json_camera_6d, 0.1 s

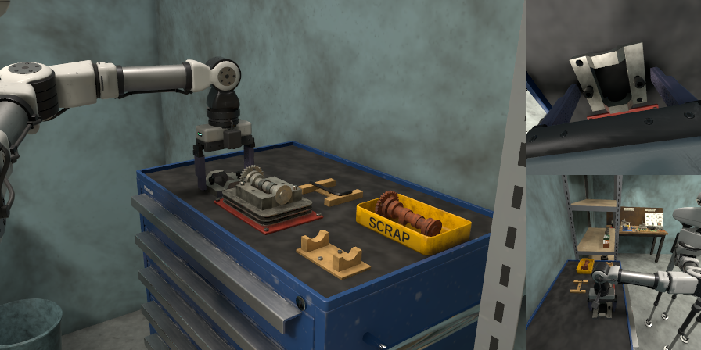R -80 7 1146, 1 95 32, 83 -19 52, 104. Base. Camera 1357, -1 -95 -32
{"arm": {"position": [-0.080, 0.007, 1.146], "rotation": [-0.553, -0.261, 0.791, 0.833, -0.189, 0.520], "gripper": 0.104}, "base": [0.000, 0.000, 0.000]}

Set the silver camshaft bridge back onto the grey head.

{"arm": {"position": [-0.080, 0.013, 1.148], "rotation": [-0.554, -0.261, 0.791, 0.833, -0.189, 0.520], "gripper": 0.104}, "base": [0.000, 0.000, 0.000]}
